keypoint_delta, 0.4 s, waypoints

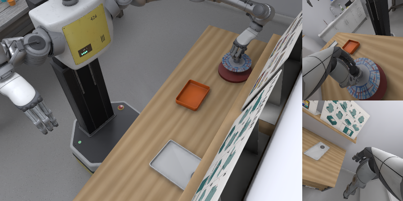R -380 690 513, 0 100 0, 73 0 -68, 104, tips 9 -10 133, 25 112 135, 7 113 135, -11 113 131. L 371 1061 1115, 0 100 0, 82 0 57, 39, tips 14 -23 134, 25 -78 136, 6 -78 135, -11 -79 132. Base. Camera 1187, -6 78 62, 100 7 0

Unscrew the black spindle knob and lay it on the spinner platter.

R501501499500499500500499500 L500501500489500496511500504t501493501i500506500m500507500r500505500 B500500500
